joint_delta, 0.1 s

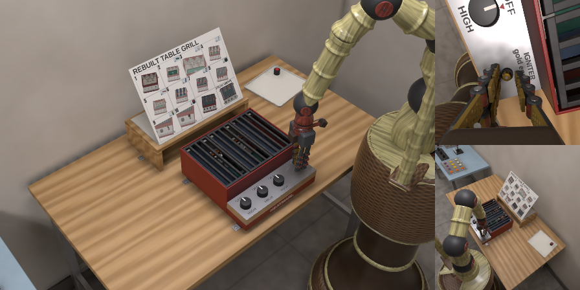R joints -37 3 50 110 0 18 -31, 332 229 110, -1 -1 -100, 92 -38 -1, 23. Torso joints 293. Base. Camera -339 1401 1503, 48 -53 -70, -74 -67 0

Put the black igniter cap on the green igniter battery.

R501465477522492535496521
